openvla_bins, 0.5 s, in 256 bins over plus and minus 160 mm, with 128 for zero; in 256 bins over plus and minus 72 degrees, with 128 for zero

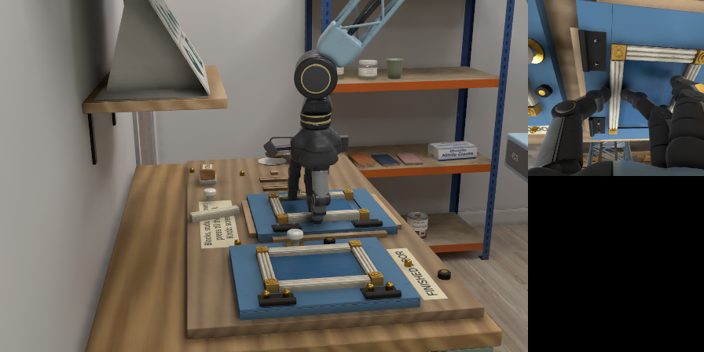R 105 67 1280, 3 93 36, -13 -35 93, 15, tips 0 -20 176, 30 98 175, 0 18 178, -30 94 177. Base. Camera 507, -1 -95 -30

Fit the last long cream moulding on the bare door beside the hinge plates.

128 130 130 128 128 128 0 128 126 128 128 128 128 128 131 129 128 128 128 128 128 128
